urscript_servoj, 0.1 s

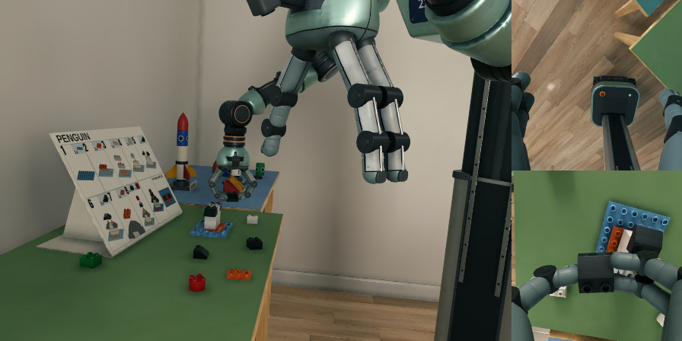R joints -28 54 91 54 -62 22, 279 -519 92, 0 0 -100, 93 -36 0, 26, tips 0 -23 129, 12 20 131, -12 20 130. L joints 39 -6 76 -6 -115 92, 594 189 314, 0 0 -100, 0 -100 0, 126, tips 0 75 145, 12 -74 147, -12 -74 147. Torso joints 863. Base. Camera 837 469 349, -53 -83 -15, -85 53 6
servoj([-0.4942, 0.9385, 1.5795, 0.9350, -1.0826, 0.3786]) # right
rq_move(203) # right
set_thumb([0.000, -0.023, 0.129]) # right
set_index([0.012, 0.020, 0.131]) # right
set_middle([-0.012, 0.020, 0.130]) # right
servoj([0.6787, -0.1119, 1.3274, -0.0961, -2.0072, 1.6009]) # left
rq_move(0) # left
set_thumb([0.000, 0.075, 0.145]) # left
set_index([0.012, -0.074, 0.147]) # left
set_middle([-0.012, -0.074, 0.147]) # left
set_torso([0.863])
set_base([0.000, 0.000, 0.0000])

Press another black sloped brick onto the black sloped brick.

servoj([-0.3393, 0.8997, 1.4772, 0.9270, -1.1681, 0.5273]) # right
rq_move(233) # right
set_thumb([0.000, -0.010, 0.122]) # right
set_index([0.012, 0.008, 0.126]) # right
set_middle([-0.012, 0.009, 0.126]) # right
set_base([0.000, 0.000, 0.0001])
